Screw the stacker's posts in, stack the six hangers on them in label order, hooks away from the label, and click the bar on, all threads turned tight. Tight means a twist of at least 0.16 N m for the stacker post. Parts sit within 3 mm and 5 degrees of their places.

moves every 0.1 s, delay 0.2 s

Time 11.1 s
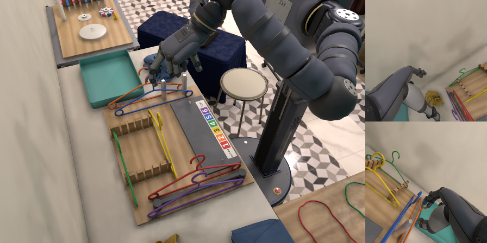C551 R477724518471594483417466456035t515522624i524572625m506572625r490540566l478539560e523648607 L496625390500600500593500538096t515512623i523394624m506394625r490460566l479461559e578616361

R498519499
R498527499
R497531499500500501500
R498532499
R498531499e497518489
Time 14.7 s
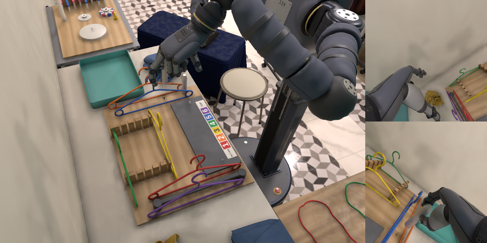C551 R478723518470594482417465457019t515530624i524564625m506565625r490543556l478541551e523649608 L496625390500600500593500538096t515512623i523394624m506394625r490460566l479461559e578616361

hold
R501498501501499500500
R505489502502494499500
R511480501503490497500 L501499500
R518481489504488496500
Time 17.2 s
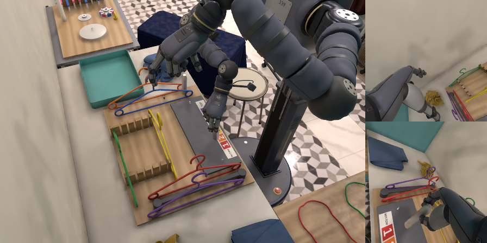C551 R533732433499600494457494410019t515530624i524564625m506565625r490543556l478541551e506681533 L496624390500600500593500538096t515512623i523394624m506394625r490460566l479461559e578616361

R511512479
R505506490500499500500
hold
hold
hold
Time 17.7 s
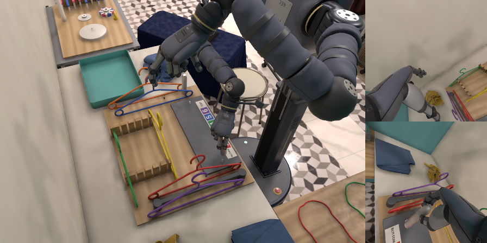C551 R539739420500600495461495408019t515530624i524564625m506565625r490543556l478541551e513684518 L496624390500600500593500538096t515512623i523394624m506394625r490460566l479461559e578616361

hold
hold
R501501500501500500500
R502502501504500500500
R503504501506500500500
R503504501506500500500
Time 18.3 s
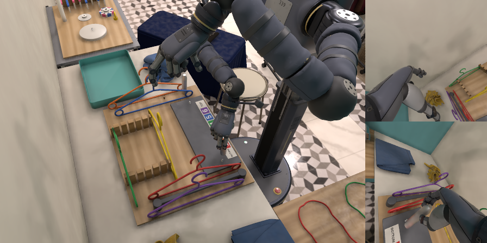C551 R539739421500600495461495408019t515530624i524564625m506565625r490543556l478541551e513684518 L496624390500600500593500538096t515512623i523394624m506394625r490460566l479461559e578616361

R503504501506500501500
R503503501507500501500
R503503501506500500500
R502503501
R501503501
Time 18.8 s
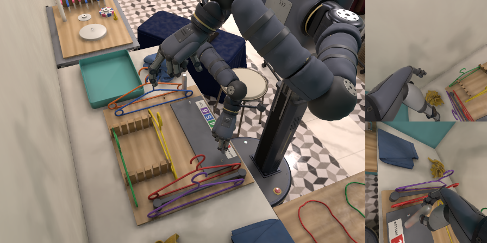C551 R541742422499600507461506408019t515530624i524564625m506565625r490543556l478541551e515683513 L496624390500600500593500538096t515512623i523394624m506394625r490460566l479461559e578616361

R500503500t503520493i498490497
R500504500
R500504500
R500505500
R500505500
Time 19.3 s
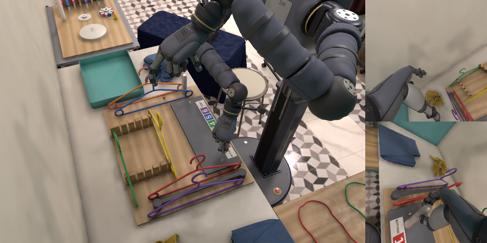C551 R541743422499600509461508408019t516530624i524564625m506565625r490543556l478541551e515683513 L496624390500600500593500538096t515512623i523394624m506394625r490460566l479461559e578616361

R501504500
R501503500
R500502500500504500500e509509503
R500501501500511500500e516514503
R500500501500517500500
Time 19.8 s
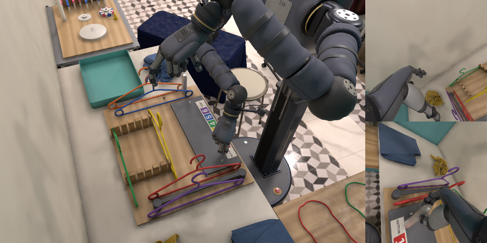C551 R541746422499600509461508408019t516530624i524564625m506565625r490543556l478541551e516684513 L496624390500600500593500538096t515512623i523394624m506394625r490460566l479461559e578616361

R500499500500519501500
R500499500500519501500
R500499500500519500500
R499500500500515500500
R500500500
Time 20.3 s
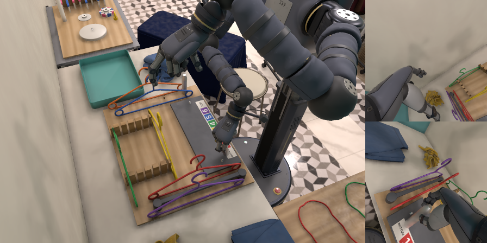C551 R541746422502600509437508423019t516530624i524564625m506565625r490543556l478541551e525690512 L496624390500600500593500538096t515512623i523394624m506394625r490460566l479461559e578616361

hold
hold
R500495501498498502500t501520493
R500490500495495503500
R500489500492492504500
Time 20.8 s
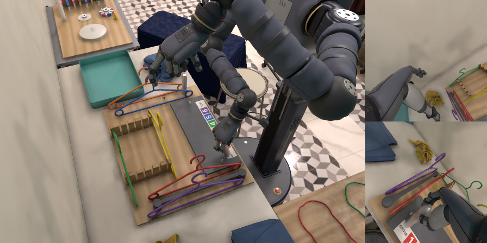C551 R541746422503600509428508432019t516530624i524564625m506565625r490543556l478541551e528691510 L496624390500600500593500538096t515512623i523394624m506394625r490460566l479461559e578616361

R499490501490489506500
R498493502489488507500e485497518
R498496501488488507500e485497518
R499497500489488506500
R499498500490489506500
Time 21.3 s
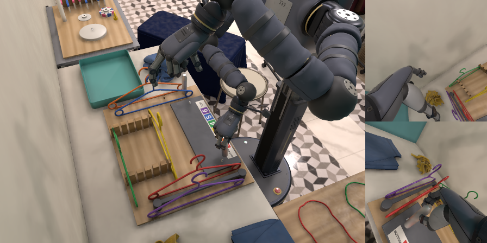C551 R540742421494600494439491421019t516530624i524564625m506565625r490543556l478541551e523691517 L496624390500600500593500538096t515512623i523394624m506394625r490460566l479461559e578616361

R498498500492491505500
R499499501494494503500
R500499501496497502500
hold
hold
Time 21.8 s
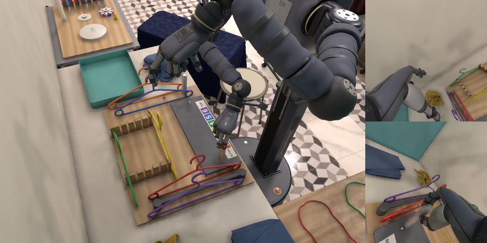C551 R539741421487596476455472415019t516530624i524564625m506565625r490543556l478541551e518690525 L496624390500600500593500538096t515512623i523394624m506394625r490460566l479461559e578616361

hold
R500501500
R502502501
R504503502
R504503503
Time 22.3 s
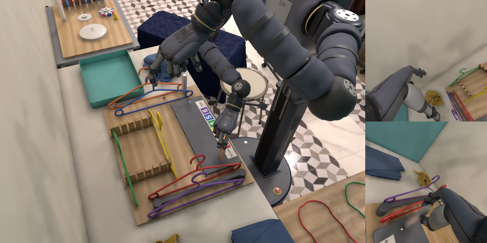C551 R539741421486596474456471415019t516530624i524564625m506565625r490543556l478541551e518690525 L496624390500600500593500538096t515512623i523394624m506394625r490460566l479461559e578616361

R504503503499500501500
R504504503
R504504502
R501503501
R500503500
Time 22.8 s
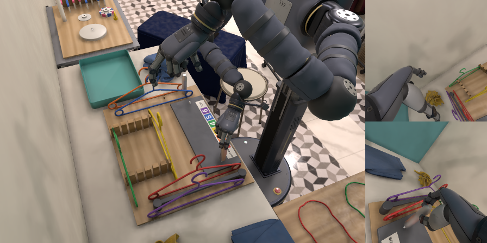C551 R542743422485595473456470415019t516530624i524564625m506565625r490543556l478541551e520692526 L496624390500600500593500538096t515512623i523394624m506394625r490460566l479461559e578616361

R500503501
R501503501t500520493
R500504500
R500505500
R500505500
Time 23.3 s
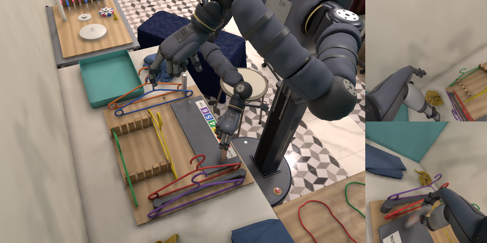C551 R542745422485595473456470415019t515530624i524564625m506565625r490543556l478541551e521693527 L496624390500600500593500538096t515512623i523394624m506394625r490460566l479461559e578616361

R501504500
R500503500e499499499
R500502500500503500500e503501497
R500501500500511500500e513507495
R502500500500517500500
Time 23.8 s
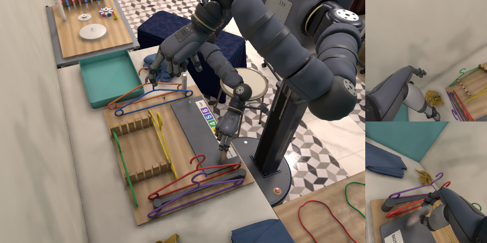C551 R542747422485595473456470415019t515531623i524565625m506565625r490543556l478541551e522693526 L496624390500600500593500538096t515512623i523394624m506394625r490460566l479461559e578616361

R502500500500519501500
R501500500500519501500t503519494
R501500500500519500500
R501500500500516500500
hold
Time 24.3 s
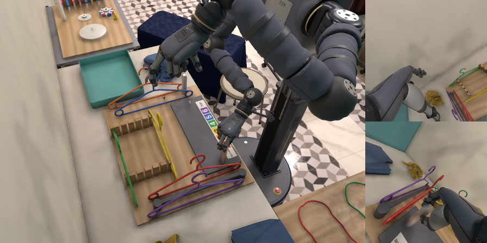C551 R542747422478595479433470433019t514531623i524564625m506566625r490543556l478541551e532698522 L496624390500600500593500538096t515512623i523394624m506394625r490460566l479461559e578616361

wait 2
Rt502511497i499494499m500494498
Rt500501500i500499500m500499500
Rt500499500i500501500m500501500
Rt500497500i500502500m500502500
Rt500496500i500503500m500503500
Rt500492500i500507500m500507500r500499502l500499501
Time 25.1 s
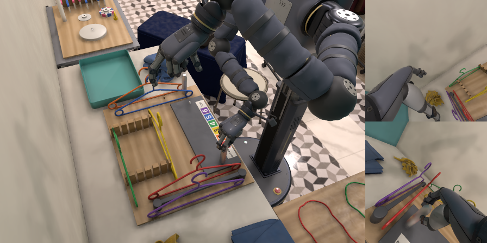C551 R542747422476595481426469440022t514530624i525566625m506567626r490543556l478541551e538700519 L496624390500600500593500538096t515512623i523394624m506394625r490460566l479461559e578616361

Ri499507500r500498504l500499503
Rt501495501i499504500m500503500r500497505
Rr500499506l501499505
Rt501499500
Rt501499500r500500504l500500503
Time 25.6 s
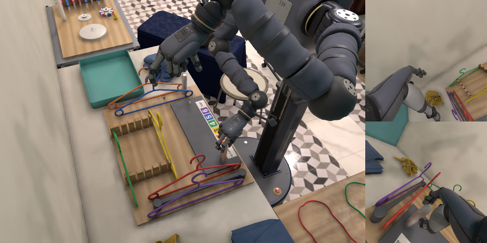C551 R542747422476595482426469440038t514521624i524574625m506574626r490541559l478540554e538700519 L496624390500600500593500538096t515512623i523394624m506394625r490460566l479461559e578616361

Rl500500502
Rr500500502l500500502
hold
R500496500r500500501e505502503
R500487500l501499501e509504505
R500477501t500498500i500502500m500502500e507504506
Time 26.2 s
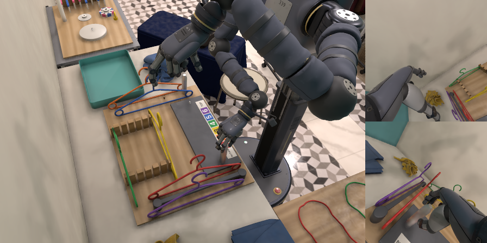C551 R542747422476595482426469440039t515520625i524574625m506574626r490541566l478540559e538700519 L496624390500600500593500538096t515512623i523394624m506394625r490460566l479461559e578616361

R498469503e499501504
R495469512500500499500t500499500e491499509
R489473526501500498500e485499521
R485478538502500498500e481499532
R482480545503500497500e479497538
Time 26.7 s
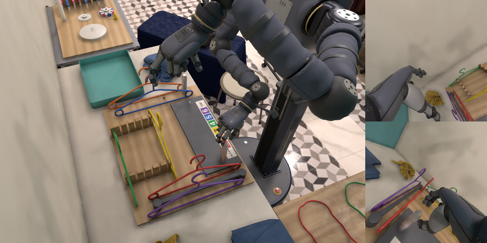C551 R541735424476595481426470440042t515518625i524575626m507576626r490540566l479539560e538701523 L496624390500600500593500538096t515512623i523394624m506394625r490460566l479461559e578616361

R481483548503499497500e480494542
R481488548503499497500e481491546
R481493549503500497500e483488548
R481497549503500497500e485485551
R481499549503499497500e487481553
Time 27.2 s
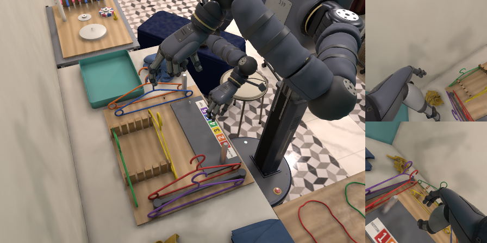C551 R532726447481597485425476438042t515518625i524576626m507576626r490540566l479539560e528698543 L496624390500600500593500538096t515512623i523394624m506394625r490460566l479461559e578616361

R481500549503499496500e488477554
R480500550503500496500e490472554
R480500550503500497500e493468554
R481500550503499497500e496463553
R481501549502499497500e499458552
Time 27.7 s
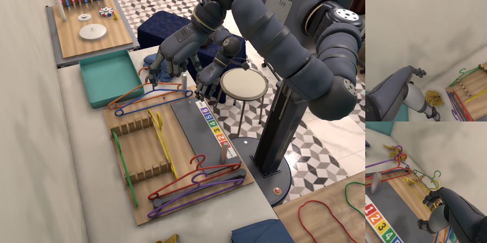C551 R522725474488599490425484436042t515518625i524576626m507576626r490540566l479539560e521687571 L496624390500600500593500538096t515512623i523394624m506394625r490460566l479461559e578616361

R481502549502499497500
R481505549503499496500
R481510549503500496500
R481515548503500497500
R482518546503499497500
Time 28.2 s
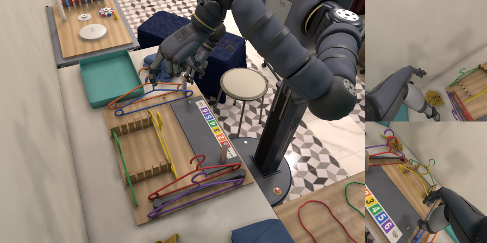C551 R512726500494600495425492434042t515518625i524576626m507576626r490540566l479539560e521665598 L496624390500600500593500538096t515512623i523394624m506394625r490460566l479461559e578616361

R483520542502499497500
R486519536502500498500
R490516527502500498500
R493510516
R497504507
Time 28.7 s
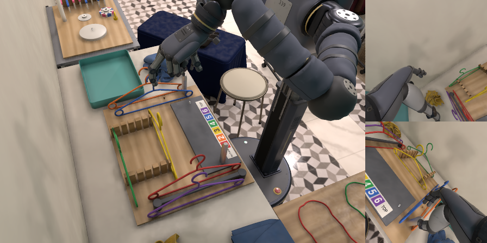C551 R503735523499600499426499433042t515518625i524576626m507576626r490540566l479539560e527647610 L496624390500600500593500538096t515512623i523394624m506394625r490460566l479461559e578616361

hold
hold
hold
R500510499 L504509503501497500500t500493501i501511501m500508500
R499520499 L508520506502494499500t500488501i501515501m500512500
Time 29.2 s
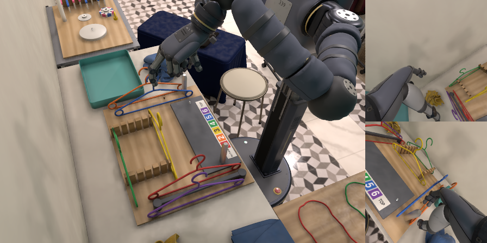C551 R501738528500600500426500433042t515518625i524576626m507576626r490540566l479539560e528645612 L496624390500600500593500538096t515512623i523394624m506394625r490460566l479461559e578616361

R499524499 L513532508502491498500t500488501i500513500m500512500
R499523499 L516540510503488497500t500487500i500511500m500512500
R500521499e496512493 L519546512504486497500t500488500i500512500m500512500
R500518500t500505500i500495500m500495500e497510494 L520548513505486497500t500487500i500512500m500512500
R500510500t500513500i500488500m500487500 L520549513505486497500t500489500i500505500m500511500
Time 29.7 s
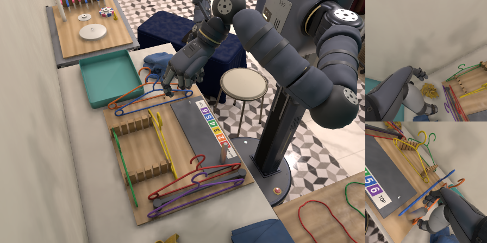C551 R500748527500600500426500433042t515518625i524576626m507576626r490540566l479539560e527652609 L502639394503600504586496551069t515496624i524413625m506410625r490460566l479461559e580621360

R501504500i500488500m500487500 L520548512504485497500t500496500i500504500m500505500
Rt500502499i500498499m500498499 L520548513504485497500t500497500m500504500e505517499
Rt501508498i499496499m500496498r500500498l500501499 L520548513504486497500t500500499i500501500m500501500e506517499
Rt501517495i499492498m499493497r500500497l500500497 L520549513504486496500t500492499i500504499m500505499r500499499l500500499e504520500
Rt502522493i499489497m499489496l501500497 L520549513504485496500t500497500i500502500m500502500r500499500l501500500e502521501
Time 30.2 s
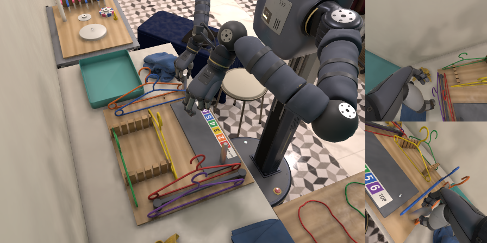C551 R500752527500600500426500433023t515528624i524566625m507566625r490540566l479539560e527655607 L512665402505599513569487572047t515485624i524423625m506422625r490460566l479461559e584631359

Ri499489497r500500497l501500497 L520549513505485497500t500490499i499506499m500506499r500500498l500500499
R500499500t502521493i498489496m500489496r500500497l501501497 L520548512505485497500t500502501i500498501m501498501r500500501l500500501
R500493500t502520493 L521548512504486497500
R500485500t501517495i498490497m500491497r500500497l500500498 L521548513504486497500
R500478500l500500498 L521548513504486497500i500499500m500499500
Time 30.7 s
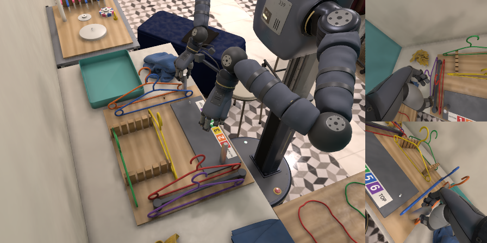C551 R500751527500600500426500433018t515531624i524564625m506564625r490540561l479540555e527655608 L523691409506597523546477586038t515479624i523426625m506426625r490460565l478461559e586643360

R500473499t502519494r500501497l500500498 L520549513504485497500t500501500e504523507
R500465498500499500500t502521493i499489497m500490496l500501498 L520549513504485497500e505522507
R501460494500498500500r500501498 L520548513504486497500e506523508
R503460484500496500500 L520546512504487497500e508524508
R506467472500494500500m499490496r499501499l500501499 L519543511504487498500e508522508
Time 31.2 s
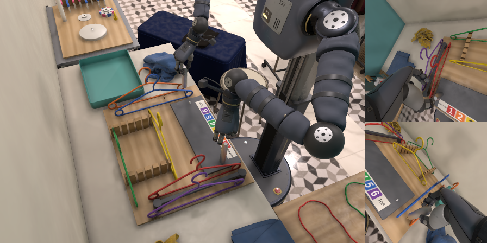C551 R500737527500600500426500432018t515531624i524564625m507564625r490541558l479540552e527647611 L534717416504595532520468593044t515482625i524424626m507424626r490460566l478461560e589655363

R508485463500492500500 L515534509503489498500
R508504459500491500500 L510523506502493498500
R505522468500492500500r500501499 L505512503501497499500
R504532479500495499500
R503530489 L500500500
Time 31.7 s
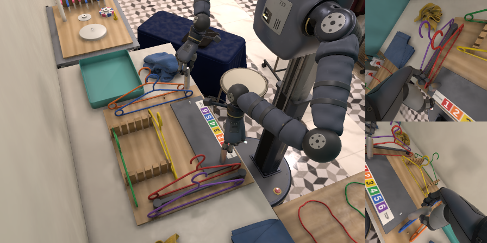C551 R504729510500600500435500424018t515531624i524564625m506564625r490542557l478541551e522651606 L542735421501593537502463593044t515482625i524424626m507424626r490460566l478461560e592666367

R502521494499499500500 L500499500500500500500
R501511498
hold
L500500500
hold
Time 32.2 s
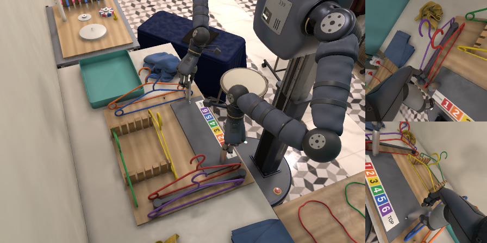C551 R505740506500600500438500421018t515531624i524564625m506564625r490542556l478541551e520661600 L541736421501593537502463593044t515482625i524424626m507424626r490460566l478461560e592666367

R500500500
R502501500
R504503500
R504504499
R504504499
R504504500
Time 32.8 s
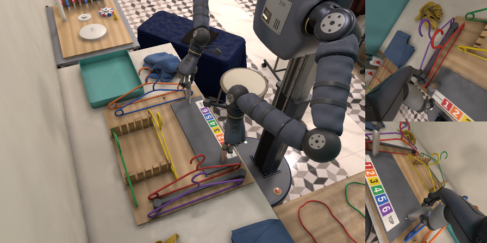C551 R505741505500600500438500421018t515531624i524564625m506564625r490542556l478541551e521662600 L541736421501593537502463593044t515482625i524424626m507424626r490460566l478461560e592666367

R503504500
R502503500
R501503500
R500504500
R500504500
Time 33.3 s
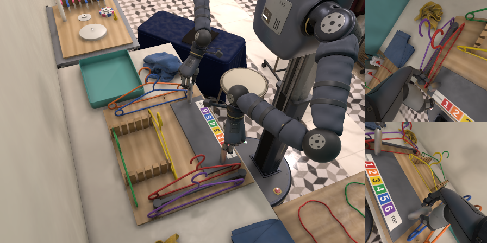C551 R507743505500600500438500421018t515531624i524564625m506564625r490542556l478541551e522663599 L541736421501593537502463593044t515482625i524424626m507424626r490460566l478461560e592666367

R500504500
R500504500e498499498
R500504500
R500504500
R500504500
